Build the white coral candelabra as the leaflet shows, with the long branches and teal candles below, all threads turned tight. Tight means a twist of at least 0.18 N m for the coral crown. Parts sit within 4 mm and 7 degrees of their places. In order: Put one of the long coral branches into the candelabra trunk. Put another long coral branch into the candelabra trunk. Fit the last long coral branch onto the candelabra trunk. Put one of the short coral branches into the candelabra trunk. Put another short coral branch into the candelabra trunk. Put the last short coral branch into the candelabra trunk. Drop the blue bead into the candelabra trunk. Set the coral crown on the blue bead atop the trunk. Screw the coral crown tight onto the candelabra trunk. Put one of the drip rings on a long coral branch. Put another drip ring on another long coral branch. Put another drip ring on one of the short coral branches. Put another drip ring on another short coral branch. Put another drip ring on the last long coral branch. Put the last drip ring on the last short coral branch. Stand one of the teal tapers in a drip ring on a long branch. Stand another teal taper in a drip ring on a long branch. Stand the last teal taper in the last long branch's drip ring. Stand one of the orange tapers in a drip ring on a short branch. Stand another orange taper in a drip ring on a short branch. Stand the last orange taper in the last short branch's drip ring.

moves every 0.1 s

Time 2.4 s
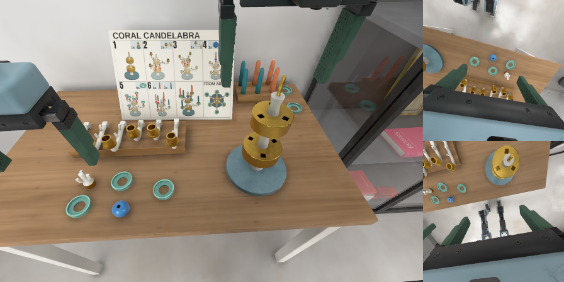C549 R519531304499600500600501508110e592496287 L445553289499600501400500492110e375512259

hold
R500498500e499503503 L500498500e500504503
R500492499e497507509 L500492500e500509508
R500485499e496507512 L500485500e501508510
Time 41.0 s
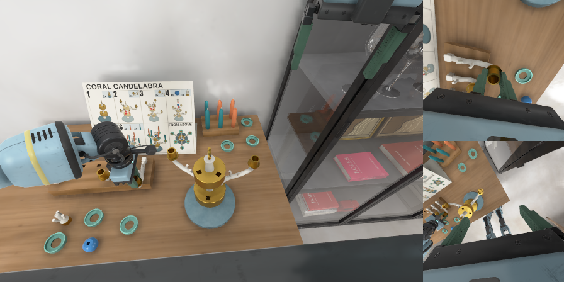C549 R552542330500600500597500475110e614508287 L438640332500600503507503400026e383565279

L500475499
L501470497
L504463488500501500500
L508459476499502500500
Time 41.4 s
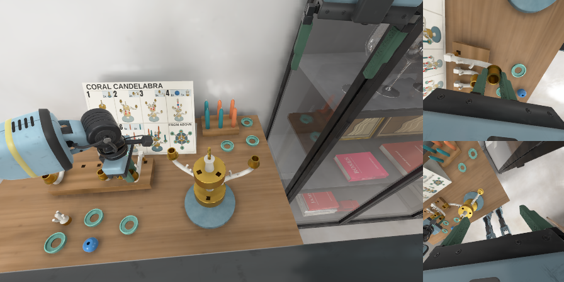C549 R552541330500600500597500475110e614508287 L439628329500600503506503400026e380560278

L513461463499503500500e488481492
L518467453499504500500e489484493
L524473449499505500500e495490497
L530477450499506500500e503494505
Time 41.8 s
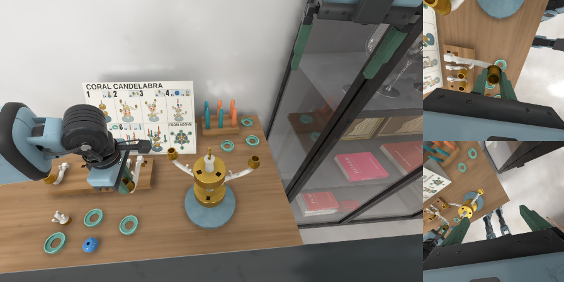C549 R552541329500600500597500475110e614509288 L444614314500600503502503400026e376554276

L540483456499506500500e516497518
L548492461498505500500e530503529
L553498467498505500500e541507535
L555502471499505500500e549509535
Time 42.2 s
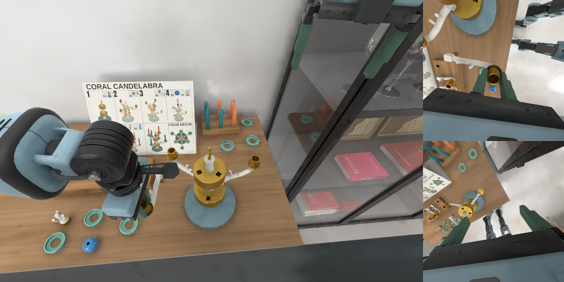C549 R552541329500600501597500475110e614508287 L464608294500600501493501400026e387554286

L556506474499504500500e555511533
L555507480499503499500e557511528
L548506488500502499500e550509520
L538504495
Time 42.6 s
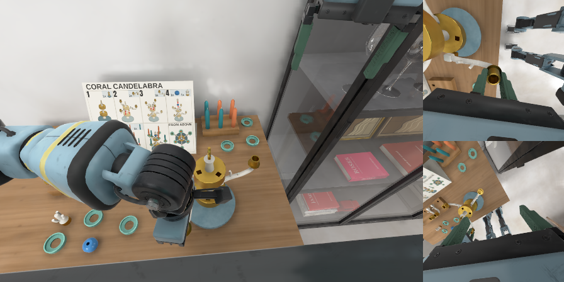C549 R552541329500600500597500475110e613508287 L487611285500600500488500401026e411558298

L527501499500501500500
L518502500
L509500501
hold
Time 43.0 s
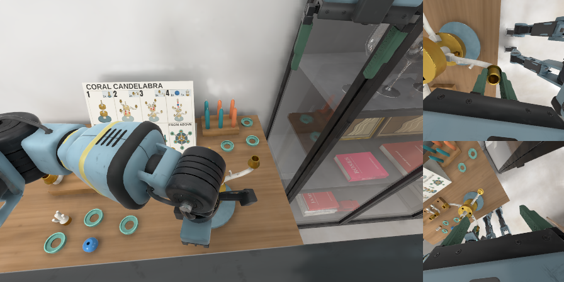C549 R552541329500600500597500475110e613508287 L496612285499600500487500401026e420559301

hold
hold
hold
L500500500
L499502499
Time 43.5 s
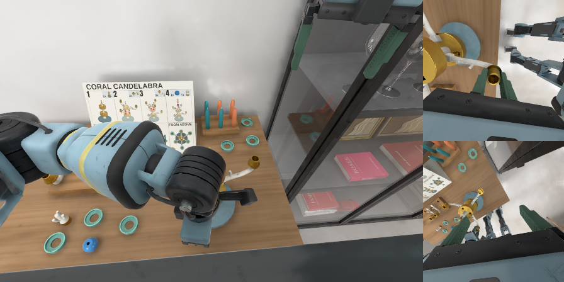C549 R552541329500600500597500475110e614508287 L496612285500600500487500401026e420559301

L498504499
L499505499
L500504500
L500503500
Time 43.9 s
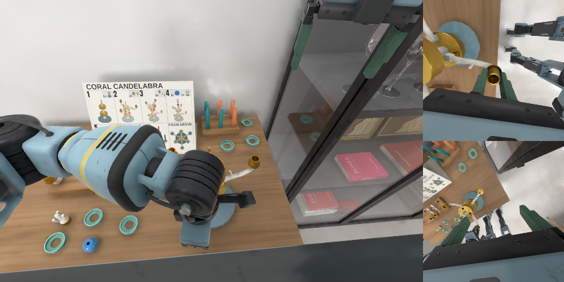C549 R552541329500600500597500475110e614508287 L495614284500600500487500401026e420560300

L500503500
L500503500
L500503500
L500504500
